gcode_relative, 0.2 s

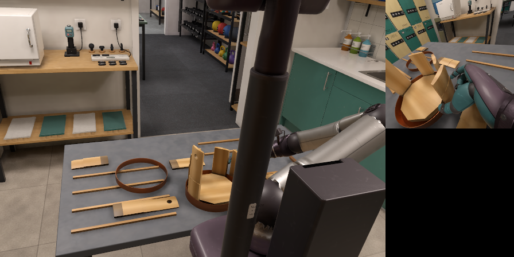R 423 -106 76, -21 74 -64, 96 29 1, 50, tips 15 2 125, 15 91 126, 6 43 74, -9 40 66, -21 39 59. Base. Camera -414 386 729, 83 -30 -47, -30 -95 7

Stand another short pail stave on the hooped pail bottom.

G91 G1 X0.1 Y0.1 Z29.2 A-0.9 B0.1 C-1.0 S49.6
